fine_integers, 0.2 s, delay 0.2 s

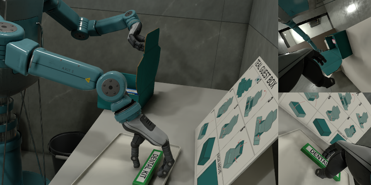R 684 -423 20, -1 0 -100, 99 -16 -1, 48, tips 15 15 124, 21 78 125, 4 78 125. L 567 240 178, 83 -42 -37, 45 89 0, 58, tips 15 -10 124, 21 -83 125, 4 -83 125. Camera 746 -1101 456, -14 93 -34, 98 17 7
68399,-42300,1954,-23873,-20290,141,4783,1498,1526,12431,2104,7800,12528,408,7817,12549,56739,23978,17752,4566,19124,-3085,5799,1531,-1007,12417,2133,-8339,12512,392,-8275,12489

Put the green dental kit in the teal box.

68396,-42326,1993,-23884,-20289,136,2622,1502,2770,12433,2104,6552,12529,409,6557,12550,56722,23984,17771,4566,19124,-3086,5799,1523,-1038,12417,2136,-8320,12511,390,-8258,12486
